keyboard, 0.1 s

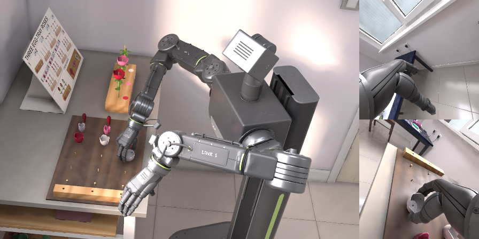R -64 1372 1370, 0 100 0, -58 0 -82, 43, tips 13 11 105, 20 66 105, 5 66 106, -8 33 55, -18 32 50. L -12 1049 877, 0 100 0, 80 0 60, 81, tips 13 10 103, 18 -89 104, 3 -90 105, -11 -90 102, -24 -88 86. Base. Camera 1402, 6 65 76, 100 -10 0

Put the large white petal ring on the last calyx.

R> x16 index 0 3 0 middle 1 4 0
